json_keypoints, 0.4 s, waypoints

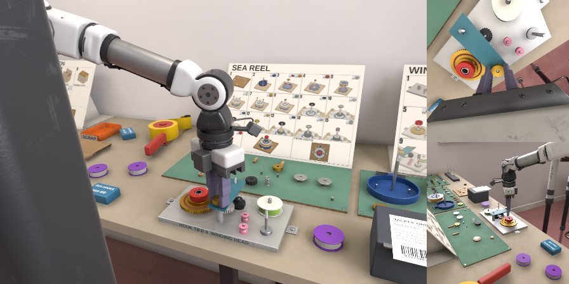R 563 -133 66, 0 0 -100, -62 -79 0, 24. Base. Camera 44 -266 411, 89 24 -38, 24 -97 -5
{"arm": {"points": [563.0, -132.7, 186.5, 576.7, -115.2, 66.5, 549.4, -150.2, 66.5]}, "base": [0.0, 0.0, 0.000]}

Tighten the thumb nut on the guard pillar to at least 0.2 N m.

{"arm": {"points": [562.2, -132.3, 186.5, 572.3, -133.9, 66.5, 552.0, -132.3, 66.5]}, "base": [-0.2, 0.0, 0.000]}
